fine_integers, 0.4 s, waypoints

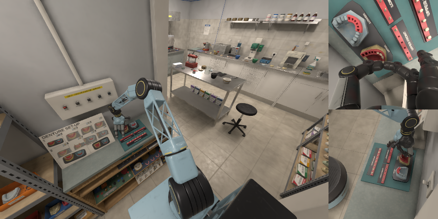R 844 82 70, 0 0 -100, -84 54 0, 0, tips 0 -11 157, 30 98 175, 0 9 159, -30 95 176. Camera 11 155 915, 63 -44 -64, -57 -82 0
84447,8241,7023,15037,-27533,12,0,0,-1148,15742,3034,9827,17527,0,853,15946,-3034,9504,17600

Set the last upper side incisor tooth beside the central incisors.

84457,8240,6061,15052,-27531,19,0,0,-516,15367,3034,9869,17507,0,-94,15383,-3034,9485,17607
